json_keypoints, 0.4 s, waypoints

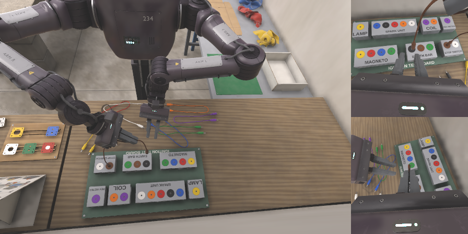R 518 -35 1121, 13 70 -70, 98 -19 0, 2. L 467 29 1041, 69 -16 -70, -22 -98 0, 21. Base. Camera 769 37 1722, -49 12 -87, 9 99 9
{"right": {"points": [501.9, -118.3, 1205.8, 507.3, -32.6, 1121.3, 528.7, -36.7, 1121.3]}, "left": {"points": [383.4, 48.3, 1125.5, 462.2, 9.7, 1041.2, 471.0, 49.2, 1041.0]}, "base": [0.0, 0.0, 0.000]}

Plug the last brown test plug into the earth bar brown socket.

{"right": {"points": [502.0, -119.7, 1205.0, 508.3, -34.1, 1120.5, 528.0, -37.9, 1120.6]}, "left": {"points": [383.5, 48.4, 1125.3, 462.3, 9.7, 1041.0, 471.2, 49.3, 1040.9]}, "base": [-0.1, 0.0, 0.000]}
